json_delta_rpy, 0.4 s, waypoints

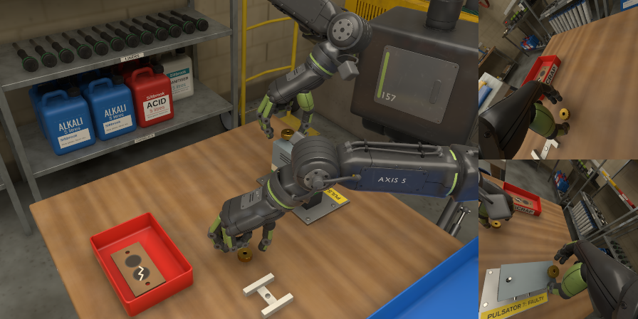R 388 -135 938, 0 1 -100, 65 -76 -1, 48, tips 15 16 124, 24 79 125, 6 78 125, -10 41 61, -21 39 56. L 605 -60 837, -1 1 -100, -59 81 1, 48, tips 15 -15 124, 24 -78 126, 6 -80 125, -10 -40 66, -21 -40 60. Base. Camera 1013 278 1416, -61 -52 -60, -65 76 0

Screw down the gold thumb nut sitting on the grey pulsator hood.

{"right": {"position": {"x": 12.7, "y": -4.7, "z": 0.3}, "rotation": {"roll": 0.0, "pitch": 0.0, "yaw": 1.0}, "grip": 0.48, "thumb": {"thumb_x": 0.2, "thumb_y": 0.0, "thumb_z": 0.0}, "index": {"index_x": 0.1, "index_y": -1.5, "index_z": 0.4}, "middle": {"middle_x": 0.1, "middle_y": -1.0, "middle_z": 0.0}, "ring": {"ring_x": 0.0, "ring_y": 0.0, "ring_z": 2.7}, "little": {"little_x": -0.1, "little_y": 0.1, "little_z": 2.7}}, "left": {"position": {"x": -0.1, "y": 0.0, "z": 0.0}, "grip": 0.48, "thumb": {"thumb_x": 0.1, "thumb_y": -0.9, "thumb_z": 0.0}, "index": {"index_x": 0.0, "index_y": 0.2, "index_z": 0.0}, "middle": {"middle_x": -0.1, "middle_y": 1.3, "middle_z": 0.0}, "ring": {"ring_x": -0.1, "ring_y": 0.0, "ring_z": -0.1}, "little": {"little_x": 0.3, "little_y": 0.0, "little_z": -0.1}}, "base": {"forward": 0.0, "left": 0.1, "turn_left": 0.0}}
